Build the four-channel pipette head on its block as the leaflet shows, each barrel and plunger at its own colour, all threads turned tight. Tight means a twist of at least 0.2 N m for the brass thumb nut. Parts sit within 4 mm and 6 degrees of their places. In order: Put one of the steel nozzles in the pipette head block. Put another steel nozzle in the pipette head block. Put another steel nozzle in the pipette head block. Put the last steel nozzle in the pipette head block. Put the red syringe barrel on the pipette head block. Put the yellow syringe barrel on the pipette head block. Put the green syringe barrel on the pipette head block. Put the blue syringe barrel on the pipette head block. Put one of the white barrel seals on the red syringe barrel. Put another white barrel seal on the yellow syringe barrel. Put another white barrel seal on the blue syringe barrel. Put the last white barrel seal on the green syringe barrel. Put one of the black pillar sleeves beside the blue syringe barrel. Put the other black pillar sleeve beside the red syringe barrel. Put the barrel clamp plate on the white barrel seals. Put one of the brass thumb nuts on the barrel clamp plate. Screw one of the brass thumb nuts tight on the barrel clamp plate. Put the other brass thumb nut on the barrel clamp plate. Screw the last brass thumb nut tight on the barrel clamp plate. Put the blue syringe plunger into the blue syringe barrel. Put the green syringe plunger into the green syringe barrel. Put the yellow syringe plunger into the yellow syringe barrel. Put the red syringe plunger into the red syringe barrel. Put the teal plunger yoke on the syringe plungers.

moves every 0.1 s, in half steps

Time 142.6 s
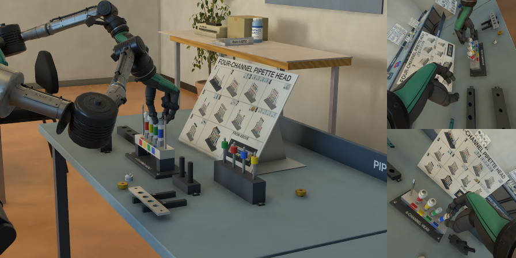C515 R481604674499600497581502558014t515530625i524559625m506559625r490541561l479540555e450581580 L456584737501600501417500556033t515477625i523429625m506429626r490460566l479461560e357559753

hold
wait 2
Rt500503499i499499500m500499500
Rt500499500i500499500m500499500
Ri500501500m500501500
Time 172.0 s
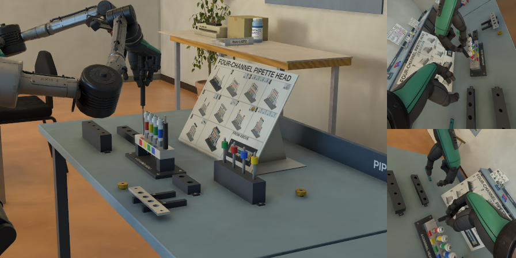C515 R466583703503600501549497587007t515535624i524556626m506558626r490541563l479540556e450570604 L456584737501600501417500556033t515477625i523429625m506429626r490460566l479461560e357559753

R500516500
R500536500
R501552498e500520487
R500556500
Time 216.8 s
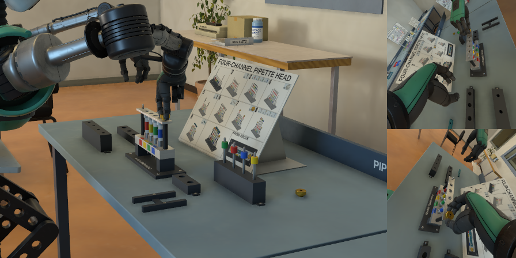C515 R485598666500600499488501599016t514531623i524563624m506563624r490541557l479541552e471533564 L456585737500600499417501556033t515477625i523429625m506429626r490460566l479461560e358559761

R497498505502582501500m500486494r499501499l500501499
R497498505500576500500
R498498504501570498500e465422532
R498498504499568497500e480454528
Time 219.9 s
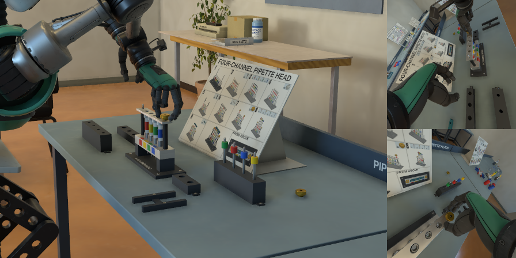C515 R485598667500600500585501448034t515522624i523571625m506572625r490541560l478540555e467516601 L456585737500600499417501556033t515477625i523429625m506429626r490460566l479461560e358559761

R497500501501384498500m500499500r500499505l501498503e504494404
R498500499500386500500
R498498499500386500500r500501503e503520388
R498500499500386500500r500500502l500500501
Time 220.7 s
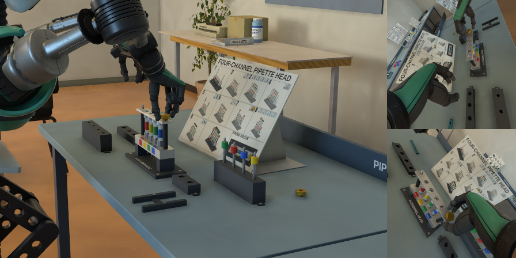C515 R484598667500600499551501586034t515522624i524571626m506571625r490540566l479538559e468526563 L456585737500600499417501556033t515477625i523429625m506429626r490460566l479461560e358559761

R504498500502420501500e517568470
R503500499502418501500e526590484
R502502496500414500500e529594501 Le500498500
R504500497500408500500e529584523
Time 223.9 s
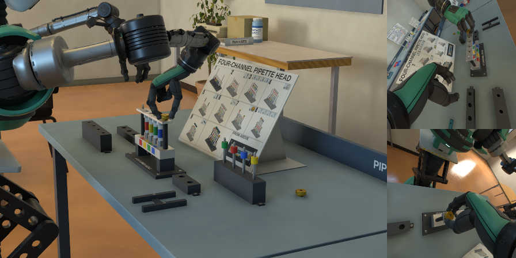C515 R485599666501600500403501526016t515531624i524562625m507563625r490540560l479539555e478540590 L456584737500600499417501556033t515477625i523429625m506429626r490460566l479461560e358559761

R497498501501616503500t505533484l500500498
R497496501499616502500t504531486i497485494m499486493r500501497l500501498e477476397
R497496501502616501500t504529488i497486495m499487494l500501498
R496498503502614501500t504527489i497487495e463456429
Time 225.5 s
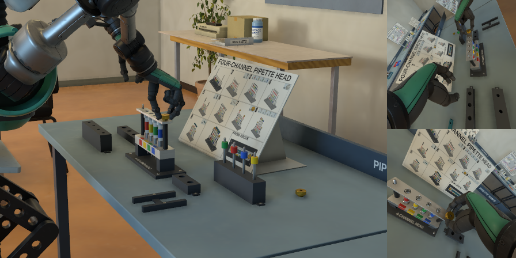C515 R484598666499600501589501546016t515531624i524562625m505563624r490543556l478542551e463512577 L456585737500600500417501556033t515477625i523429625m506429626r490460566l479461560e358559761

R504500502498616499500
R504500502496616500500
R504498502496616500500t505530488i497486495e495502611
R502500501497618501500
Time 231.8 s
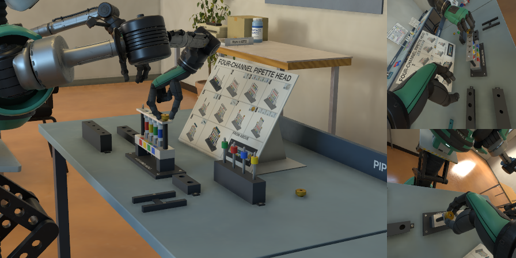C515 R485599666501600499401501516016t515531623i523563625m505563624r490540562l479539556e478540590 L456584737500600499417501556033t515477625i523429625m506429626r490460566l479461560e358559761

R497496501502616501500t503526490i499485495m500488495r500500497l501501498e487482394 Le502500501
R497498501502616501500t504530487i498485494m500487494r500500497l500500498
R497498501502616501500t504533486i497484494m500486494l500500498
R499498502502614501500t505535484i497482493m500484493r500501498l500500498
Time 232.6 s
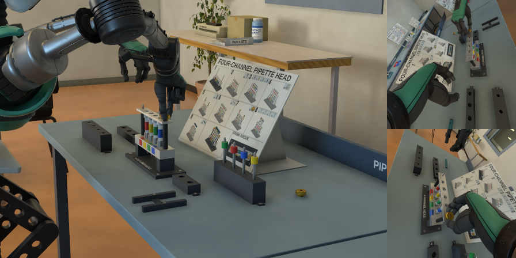C515 R484599666499600500517500599016t513530624i524561625m505562625r490541557l479541552e467525563 L456584737500600499417501556033t515477625i523429625m506429626r490460566l479461560e358559761

R501500503500570500500t506528490i497488496m500488495r500501499l500501499e464420533
R501500503500568500500t505525491i498489496m500489495r500501499e478450532
R502500501497574501500t505523492i498490497m500490496e498484526
R502502501497584501500t505521493i498491497m501491496r500502499e519512529
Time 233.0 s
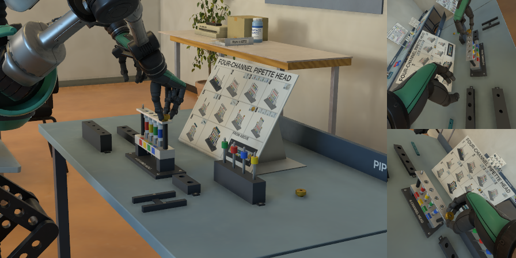C515 R484598666498600500563501577016t514531624i524562625m505563625r490542556l478541551e463514568 L456585737500600499417501556033t515477625i523429625m506429626r490460566l479461560e358559761

R502502501498594499500e533528538
R502502501498606499500i498489496m500490496e532520567
R504502502498614499500t504523493m499489496
R504500502498616499500t504525491i498487495m499488495
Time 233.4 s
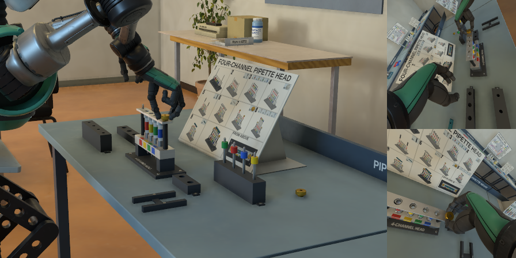C515 R484598666499600502599501513017t515530624i524562625m506562625r490543556l478541551e468517580 L456585737500600500417501556033t515477625i523429625m506429626r490460566l479461560e358559761

R502500501496616500500t504527490i498487495e497488616
R502502501497618501500
R502500501497618501500e493510601
R502500501497618501500t504526490i497488496
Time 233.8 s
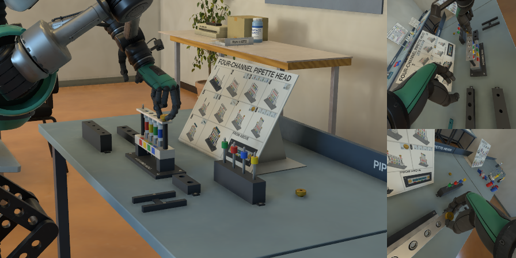C515 R485598666500600502576501435016t514530624i524561625m505562625r490543556l478541551e467516601 L456585737500600500417501556033t515477625i523429625m506429626r490460566l479461560e358558761

R502500501497610501500
R500500500497588501500
R500500500497562501500e499516530
R500500500499532502500
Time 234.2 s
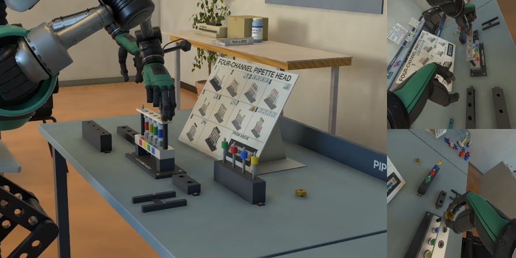C515 R485598666501600501529500404016t514530624i523562625m505562625r490543556l478541551e467521612 L456585737500600499417501556033t515477625i523429625m506429626r490460566l479461560e358559761

R500500500499512502500
Rt504524492i498488496m500490496
Rt503517495i499492498m501493498
Rt502512497i499495498m500495498
Rt500503499i500499499m500499499
R500500500500498500500t499500500i500501500m499500500
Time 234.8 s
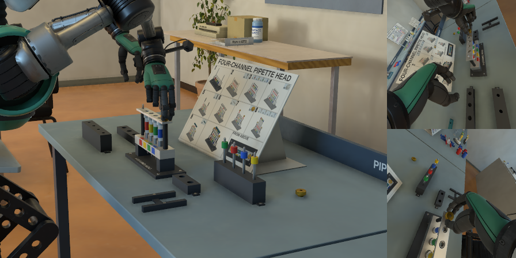C515 R485598666501600501527500404019t514529624i524563625m505563625r490543556l478541551e467522612 L456585737500600499417501556033t515477625i523429625m506429626r490460566l479461560e358559761

Rt500499500i500501500m500501500
R500500500500492500500t500499500i500502500m500502500
R500500500500472500500t500498500i499502500m500502500
R500500500500444500500t500493500i500507500m500507500r500499502l500499501
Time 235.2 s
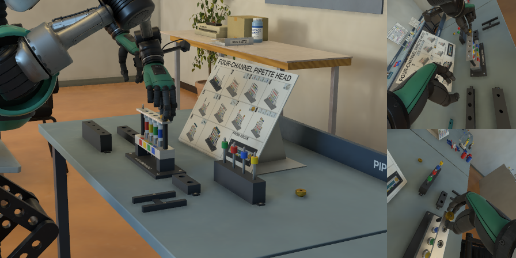C515 R485599667500600501540500408024t514527624i523566625m505566625r490543556l478541551e467521611 L456585737500600499417501556033t515477625i523429625m506429626r490460566l479461560e358559761

R501500498500416500500t501494500r500496504l500498505e498474459
R498498499501396498500t501496500m501504500r500499505l500499504
R498498499501386498500r500499503l500499503
R498500499501384498500r499501504l501499504e504488411
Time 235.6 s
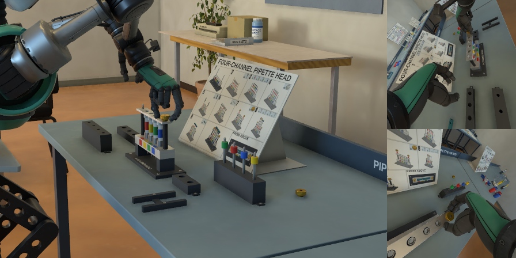C515 R485599667500600501592501461034t515522624i524571625m506571625r490541561l478539555e467517600 L456585737500600499417501556033t515477625i523429625m506429626r490460566l479461560e358558761

R500500500500384500500l501499504
R498498499500386500500r500501503e503510393
R498498499501386498500t500501500r500500502
R498498499501386498500l500500501e500534395
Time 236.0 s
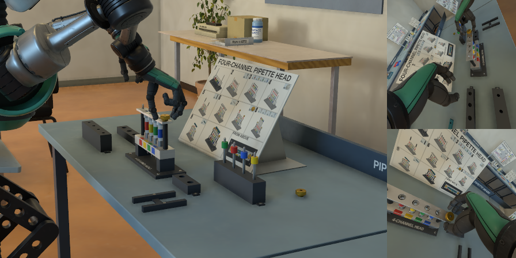C515 R484599667500600500591500542034t515522624i524571625m506571625r490542564l479539559e468518578 L456584737501600499417501556033t515477625i523429625m506429626r490460566l479461560e358559761

R501500498500394500500r500499501
R503498499502402501500r500499501e496536427
R503500499502410501500
R502498501503416499500e509556462
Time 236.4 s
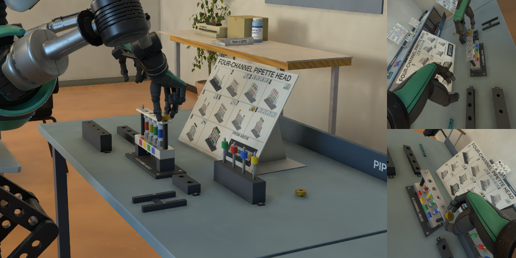C515 R484599666500600499542501591033t515523624i524571625m506571625r490541566l478539560e468526563 L456585737500600499417501556033t515477625i523429625m506429626r490460566l479461560e358559761

R502498501502420501500e520578472
R504498497502418501500e525590485
R504500497500414500500e527590504 Le500498500
R502500496500406500500e528576529
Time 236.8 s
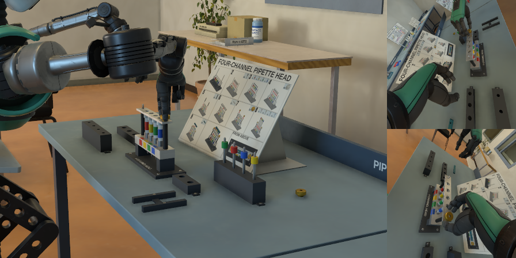C515 R484599666500600499484501599033t515523624i524571625m506571625r490541566l478539560e473543560 L456585737500600499417501556033t515477625i523429625m506429626r490460566l479461560e358558761

R499500497500396500500
R500500500501388498500
R499502502501384498500
R499500502500382500500e522510606
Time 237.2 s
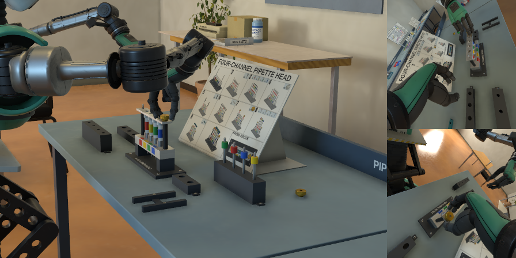C515 R484599666500600500418500557033t515523624i524571625m506571625r490541566l478539560e478552574 L456585737500600500417501556033t515477625i523429625m506429626r490460566l479461560e357558761

R500500500498382499500e513494611
R502500501499384497500e505488609
R502500501500384496500
R500500500497384496500e489476597
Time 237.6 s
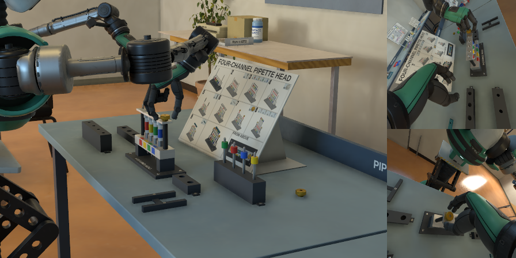C515 R484599666499600501403500477033t515523624i524571625m506571625r490540566l478539560e480551595 L456585737500600499417501556033t515477625i523429625m506429626r490460566l479461560e358559761

R500498500497384496500e479442585
R502498501498392495500e476434568
R503498499498414495500e479450543
R503500499497440496500e485468526
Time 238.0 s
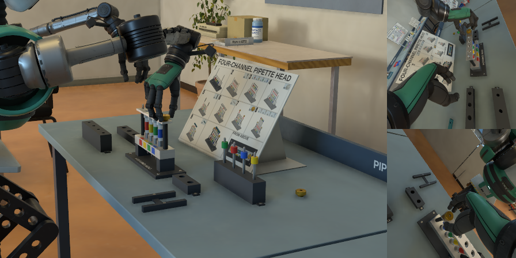C515 R484599666500600500440500420033t515523624i524571625m506571625r490540566l478539560e476541609 L456584738500600499417501556033t515477625i523429625m506429626r490460566l479461560e358558761

R504498497499470497500
hold
hold
hold
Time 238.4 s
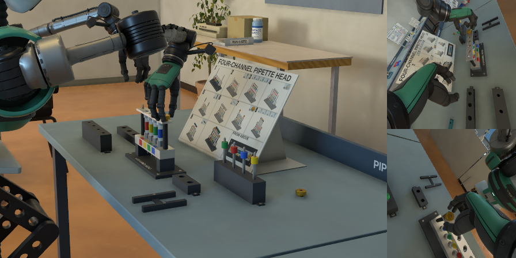C515 R485599666501600500447501415033t515523624i524571625m506571625r490540566l478539560e475539610 L456585737500600499417501556033t515477625i523429625m506429626r490460566l479461560e358559761

R497500501t500505500i500496500m500496500
R497500501499502502500i500490500m500490500
Rt500505500i500495500m500495500
R500500500500506500500t500505500i500495500m500495500
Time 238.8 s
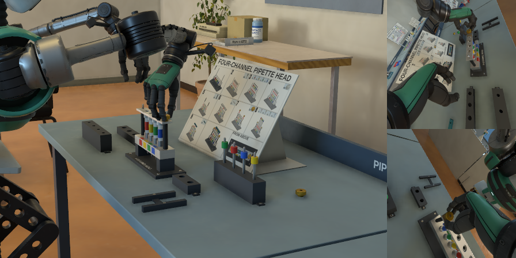C515 R485599666500600500446500416022t515527625i524564625m506565625r490540566l478539560e475539611 L456585737500600499417501556033t515477625i523429625m506429626r490460566l479461560e358559761

R500498500500524500500t500502500i500497500m501500500
R500498500500548500500t501513496i499492498m500493497r500500499l501500499
R498500499500580500500t503528489i498486495m499486493r500500497l501500497e509506467
R498500499502606501500t505536483i497482492m499481491
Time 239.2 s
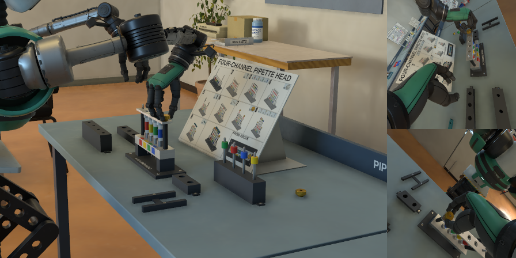C515 R485599666501600499415500447017t515530624i525562625m506563624r490540564l479539558e476541607 L456584737500600499417501556033t515477625i523429625m506429626r490460566l479461560e358559761

R498498499502618501500m499483492r500500497l501500497e514502420
R498496499501620503500t505535484i496481493m499481492r500500497l501501497e510496407
R498496499501620503500i496482493m498482492
R496496498502620501500t506533486i496483494m498483493r500500497l500500498e494484388
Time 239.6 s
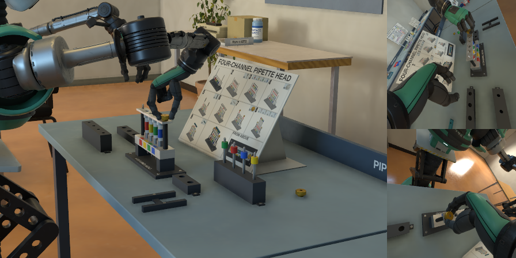C515 R485599666500600499405500530016t514530624i525561625m507562625r490540560l479540554e478540589 L456585737500600499417501556033t515477625i523429625m506429626r490460566l479461560e357558761

R496498498502620501500t505528489i496486495m498486494l500500498 Le504508500
R497498501502620501500t505523491i497489496m499489495r500501497l500500498e474472398
R497498501501618503500t504519494i498491497m499491496l500501498
R497498501502614501500t504516495i499492497m499493497e459444433
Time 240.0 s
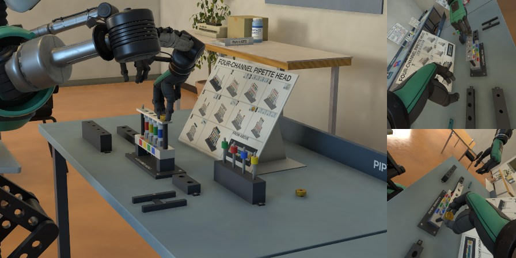C515 R484599666499600499460500592017t515530624i524562625m506562625r490541557l479540552e474535569 L456585737500600499417501556033t515477625i523429625m506429626r490460566l479461560e358559761

R496498503502602501500m500492497r500501499l500501499
R496498503500590500500t503518494l500501499
R496498503500580500500t504523492i498490497m500490496r499501499
R497498501498572499500t506528490i497488496m499487495r499501499l500501500e446396543
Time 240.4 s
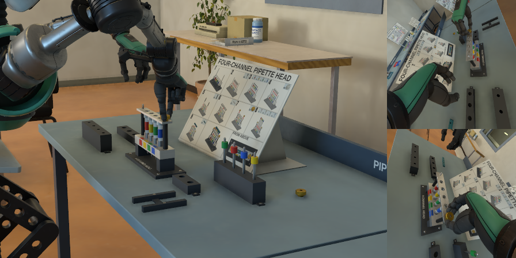C515 R484599666499600501522500597017t513529624i524561625m507562625r490542556l478541551e465519565 L456585737500600499417501556033t515477625i523429625m506429626r490460566l479461560e358559761

R497498501498562499500t507530489i497488496m499486494e458424542
R499498502499538497500t508529489
Rt509527490m499487494
Rt510525491i498490496
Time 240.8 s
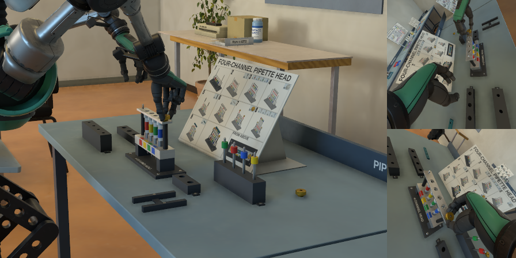C515 R484599666499600501544500590016t512530624i524560625m506562625r489543556l478542551e459509571 L456585737500600499417501556033t515477625i523429625m506429626r490460566l479461560e358559761

R500498500498500499500t509522492i498491497m500489495
Rt509521493m500490496
R499498502t508521493
R499498502499502497500t508524492i498490496m500489495e501500503
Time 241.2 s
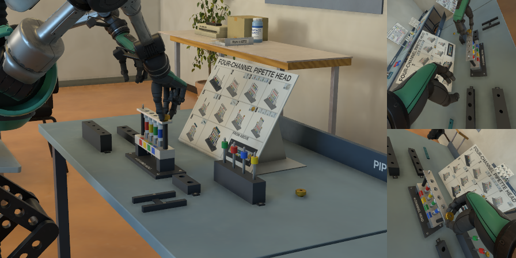C515 R484599666499600501544500590017t514529624i523561625m506562625r489543556l478542551e459509571 L456585737500600499417501556033t515477625i523429625m506429626r490460566l479461560e358559761

R500500500499518497500t508529489i498487495m500486494e499496506
R500500500498536499500t509530488i498486495m500485493e500496509
R500500500498546499500e507504508
R500500500498548499500e516516508
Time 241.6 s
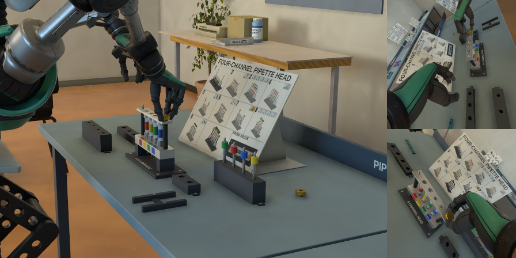C515 R484599666499600501565500576016t513530624i524561625m507562625r489543556l478542551e460509572 L456585737500600499417501556033t515477625i523429625m506429626r490460566l479461560e358559761

R500500500498548499500e522522511
R500500500498548499500t509529488i497487495e523522513
R500500500498532499500t510528489i497488495m498486493
R500500500499514497500t510527490m498486494
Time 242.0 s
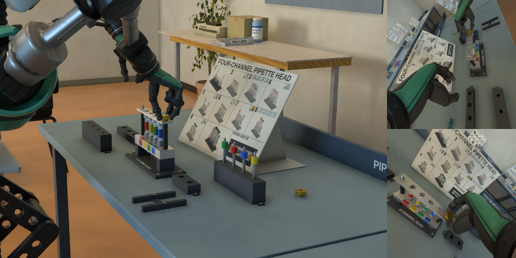C515 R484599667499600501583500556016t513530624i524561625m506563625r489543556l478542551e463513574 L456585737500600499417501556033t515477625i523429625m506429626r490460566l479461560e358559761

Rm499486494
Rt511528489
Rt511529488i498487495m500485493
hold
R500500500500510500500e508508502
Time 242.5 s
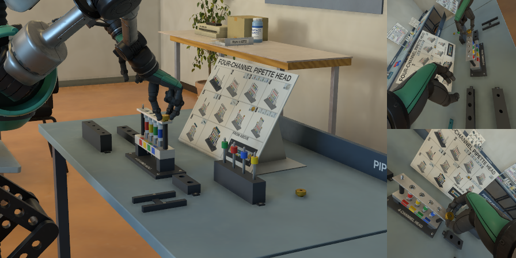C515 R484599666500600501583499556016t513530624i524561625m506563625r489543556l478542551e463513574 L456585737500600499417501556033t515477625i523429625m506429626r490460566l479461560e358559761

R500500500499528502500e516518512
R500500500499544502500e523524522
R500500500500550500500t511528489
R500500500500550500500
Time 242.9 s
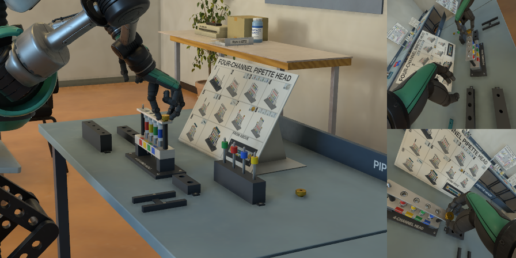C515 R484599666500600501594500533016t512530624i525560625m506563625r489543556l478542551e467516578 L456585737500600499417501556033t515477625i523429625m506429626r490460566l479461560e358559761

R500498500500550500500
R500498500500540500500t515527489i496487495
R501500498498522499500t509526489
Rt501524491i497487496m500481492
